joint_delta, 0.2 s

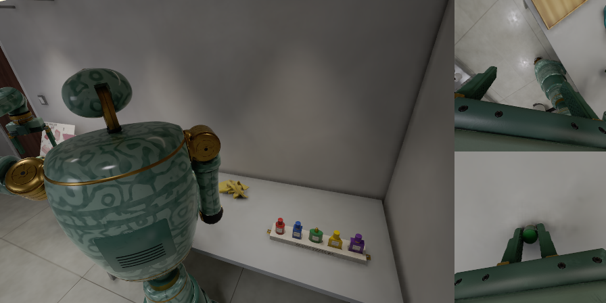R joints -1 0 -8 95 22 -100 76, 363 -219 21, 17 -12 -98, -60 -80 -1, 25. L joints 130 63 -112 94 152 -125 74, 430 390 504, 0 0 -100, 0 -100 0, 110. Torso joints 477. Base. Camera -648 -137 899, 84 -23 -49, -31 -95 -8

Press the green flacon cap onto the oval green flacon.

R499501500499501502500475
